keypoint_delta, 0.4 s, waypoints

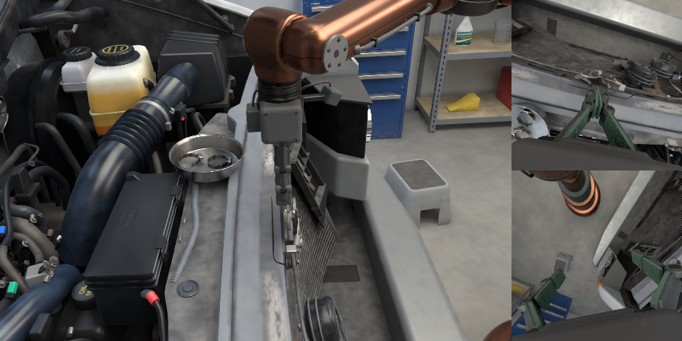R 508 156 1177, 0 100 0, -71 0 -70, 138. L 19 449 630, 0 100 2, -2 2 -100, 0. Camera 1575, -3 53 84, 100 6 0

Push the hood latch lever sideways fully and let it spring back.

R501501500 L500519463500499497500500497
